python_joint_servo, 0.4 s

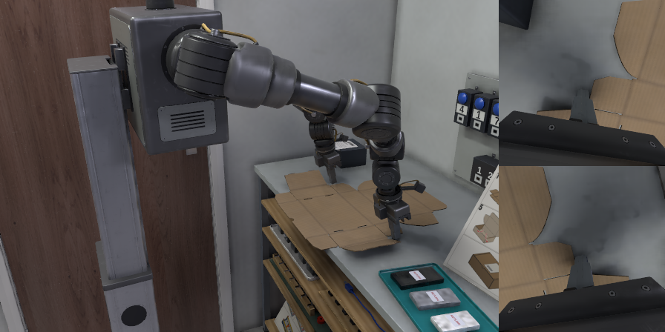R joints 72 7 -122 55 -45 -9 -30, 622 -153 14, 24 -2 -97, -10 -100 0, 0. L joints 72 14 -122 47 -40 0 -53, 660 245 14, 25 -2 -97, -9 -100 0, 0. Torso joints 927. Base. Camera -162 -1043 707, 33 86 -39, 93 -37 -4
right.servo_j([1.263, 0.123, -2.125, 0.968, -0.791, -0.157, -0.531])
right.gripper.move(0.000)
left.servo_j([1.251, 0.249, -2.125, 0.825, -0.692, 0.008, -0.921])
left.gripper.move(0.000)
torso.move(0.927)
base.move(0.000, 0.000, 0.000)

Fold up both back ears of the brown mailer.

right.servo_j([1.257, 0.100, -2.122, 0.940, -0.796, -0.148, -0.531])
left.servo_j([1.246, 0.229, -2.122, 0.813, -0.695, 0.009, -0.915])
